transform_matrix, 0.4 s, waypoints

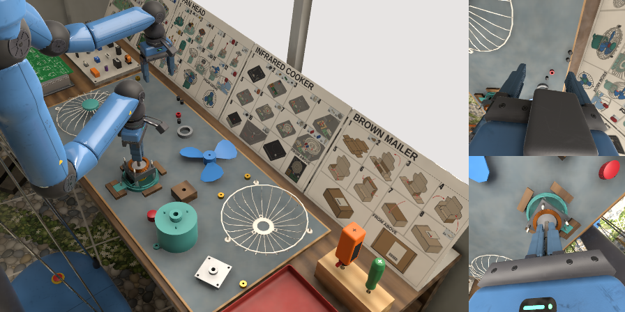R 383 -51 114, -1 0 -100, -71 -71 0, 9. L 620 205 158, 0 0 -100, 99 -13 0, 80. Base. Camera -72 -1022 1131, 46 55 -70, 78 -62 3
right matrix: 0.708 -0.706 -0.008 0.383 -0.706 -0.708 0.002 -0.051 -0.007 0.004 -1.000 0.114; gripper: 0.009
left matrix: 0.133 0.991 -0.005 0.620 0.991 -0.133 -0.002 0.205 -0.003 -0.004 -1.000 0.158; gripper: 0.080
base: 0.000 0.000 0.000

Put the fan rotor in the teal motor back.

right matrix: 0.708 -0.706 -0.007 0.383 -0.706 -0.708 0.002 -0.051 -0.006 0.004 -1.000 0.113; gripper: 0.021
left matrix: 0.133 0.991 -0.004 0.620 0.991 -0.133 -0.003 0.205 -0.003 -0.004 -1.000 0.158
